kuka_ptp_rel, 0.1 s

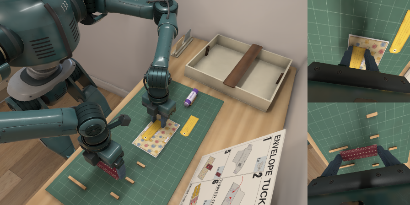R joints 110 42 -121 104 -81 69 -32, 462 -198 80, 4 1 -100, 100 -3 4, 96. L joints 87 20 -100 87 -94 78 -27, 484 51 24, 3 0 -100, 100 -9 3, 33. Torso joints 334. Base. Camera 727 -378 665, -36 57 -74, 85 53 0

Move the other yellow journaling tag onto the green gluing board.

R: PTP_REL {A1 0.03, A2 0.04, A3 -0.01, A4 0.08, A5 -0.03, A6 -0.01, A7 0.04}
R: GRIP(90.1)
L: PTP_REL {A1 0.57, A2 0.27, A3 0.34, A4 0.47, A5 0.41, A6 0.56, A7 0.09}
L: GRIP(30.6)
